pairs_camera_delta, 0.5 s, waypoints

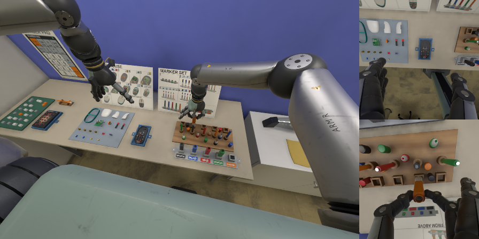R 92 -16 735, 1 58 81, -98 -14 11, 17, tips 0 -18 145, 23 87 141, 0 16 146, -23 87 141. L -286 -96 530, 0 58 81, 98 17 -12, 126, tips 0 76 145, 23 -74 147, 0 -74 147, -23 -74 147. Base. Camera 704, 0 -58 -81

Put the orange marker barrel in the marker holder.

R: position x=+61 y=-18 z=-79 rotation rx=+0.1 ry=-0.4 rz=+0.2 grip=-15 thumb thumb_x=+0 thumb_y=+10 thumb_z=-4 index index_x=+0 index_y=-4 index_z=+2 middle middle_x=+0 middle_y=-15 middle_z=-7 ring ring_x=+0 ring_y=+2 ring_z=-1 | L: position x=+0 y=+0 z=+0 | base forward=+0 left=+0 turn_left=+0.0
